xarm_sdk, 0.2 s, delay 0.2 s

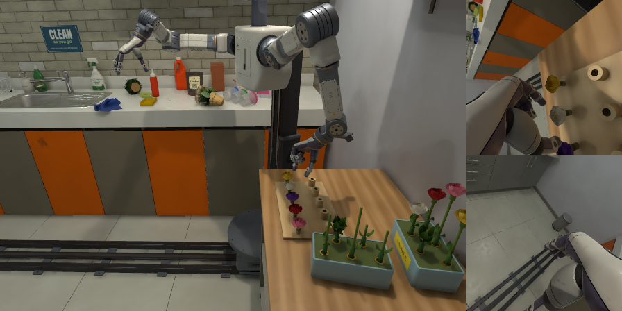R 617 -96 440, 0 0 -100, 100 0 0, 96, tips 15 -12 123, 21 106 124, 4 106 125, -13 107 122, -28 104 102. L 116 490 120, 41 16 -90, -6 99 15, 37, tips 15 -11 124, 15 -82 126, 7 -44 74, -10 -41 66, -21 -39 59. Camera 708 1282 670, -33 -83 -45, -92 38 -2
right.set_servo_cartesian([617.0, -96.3, 440.1, -180.0, 0.0, 90.0])
right.set_gripper_position(850)
right.move_thumb(14.9, -12.0, 123.1)
right.move_index(21.1, 105.6, 124.2)
right.move_middle(3.9, 106.3, 125.3)
right.move_ring(-12.5, 106.7, 121.6)
right.move_little(-28.1, 104.4, 102.2)
left.set_servo_cartesian([116.2, 489.7, 119.9, 170.4, 24.5, 179.4])
left.set_gripper_position(323)
left.move_thumb(14.9, -11.4, 124.3)
left.move_index(15.3, -81.9, 125.6)
left.move_middle(6.6, -44.0, 74.4)
left.move_ring(-10.1, -40.7, 65.7)
left.move_little(-21.1, -39.2, 59.2)

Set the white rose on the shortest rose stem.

right.set_servo_cartesian([617.0, -96.1, 440.2, -180.0, 0.0, 89.9])
left.set_servo_cartesian([129.6, 468.8, 102.5, 179.2, 28.1, 194.6])
left.move_thumb(15.0, -11.3, 124.3)
left.move_index(15.3, -82.4, 125.6)
left.move_middle(6.6, -44.0, 74.6)
left.move_little(-21.5, -39.2, 58.6)
